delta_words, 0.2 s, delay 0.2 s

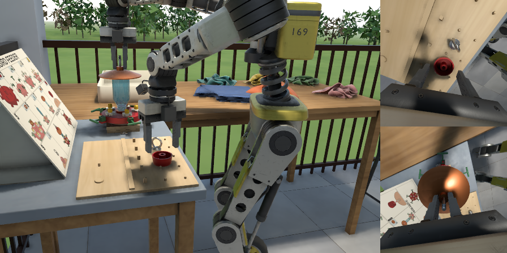R -228 145 1031, 0 100 0, 99 0 11, 22. L -62 305 737, 0 100 0, 86 0 51, 66. Base. Camera 1163, 1 32 95, 100 -3 0

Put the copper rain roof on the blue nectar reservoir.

R down 1 tipaway 0 open 14 L right 0 B500500500
